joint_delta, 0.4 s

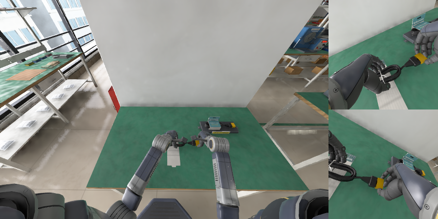R joints 54 1 -48 103 3 -66 9, 471 -220 55, 2 13 -99, 98 -20 0, 18, tips 14 26 124, 20 70 126, 4 49 123, -12 54 122, -28 56 109. L joints -57 14 28 86 -8 -57 32, 475 -74 54, 0 -34 -94, -100 6 -2, 50, tips 13 -14 124, 20 -79 125, 3 -79 125, -13 -78 122, -29 -77 109. Torso joints 631. Base. Camera 114 0 715, 71 1 -71, 1 -100 0

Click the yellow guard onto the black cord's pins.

R496499495499504500504485t503518495i501486497m500500500r500500500l500500500 L489518490481482505523485t506458487i500522495m501512497r500506499l501503500 B500500500
